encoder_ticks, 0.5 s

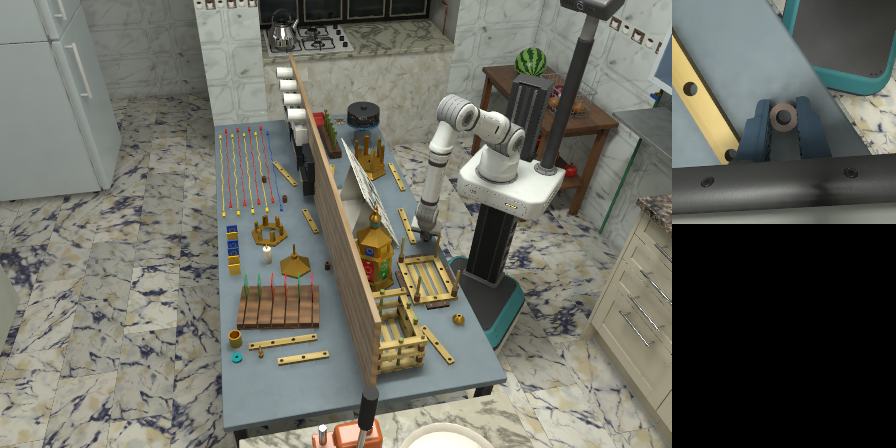R joints 14 52 123 -26 32 -6, 362 -126 23, -44 -13 -89, -29 96 1, 19. Torso joints 600. Base. Camera 1823 480 1369, -62 -45 -64, -58 81 0
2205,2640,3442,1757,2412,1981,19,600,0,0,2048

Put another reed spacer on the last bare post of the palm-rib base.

2194,2542,3476,1774,2463,1921,10,600,0,0,2048
